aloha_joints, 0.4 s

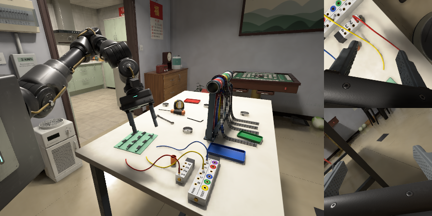R joints 11 7 43 33 -75 6 159, 521 -266 463, 85 52 -7, 46 -80 -38, 110. L joints -13 118 20 139 -37 15 -104, 414 302 918, 30 -47 -83, -95 -15 -26, 64. Torso joints 550. Base. Camera 495 -185 1166, -4 94 -35, 100 3 -2
[-0.235, 2.053, 0.350, 2.418, -0.640, 0.268, -1.820, 0.58, 0.197, 0.118, 0.753, 0.581, -1.303, 0.099, 2.775, 1.00, 0.550, 0.000, 0.000, 0.000]

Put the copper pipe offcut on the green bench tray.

[-0.301, 1.997, 0.333, 2.417, -0.581, 0.092, -1.609, 0.48, 0.197, 0.118, 0.753, 0.579, -1.303, 0.100, 2.774, 1.00, 0.550, 0.000, 0.000, 0.000]
